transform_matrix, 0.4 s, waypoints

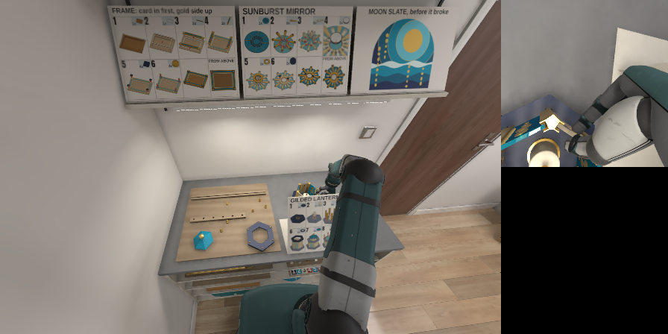R 636 -217 927, 31 52 -80, -35 -72 -60, 0, tips 15 34 125, 16 54 126, 6 44 66. Base. Camera 23 173 1706, 74 1 -68, 1 -100 0
matrix: 0.884 -0.349 0.309 0.636 -0.465 -0.717 0.520 -0.217 0.040 -0.604 -0.796 0.927; gripper: 0.000; thumb: 0.015 0.034 0.125; index: 0.016 0.054 0.126; middle: 0.006 0.044 0.066
base: 0.000 0.000 0.000

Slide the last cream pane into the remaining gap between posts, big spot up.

matrix: 0.884 -0.350 0.308 0.636 -0.465 -0.717 0.519 -0.216 0.040 -0.602 -0.797 0.926; gripper: 0.007; thumb: 0.015 0.029 0.125; index: 0.015 0.060 0.126
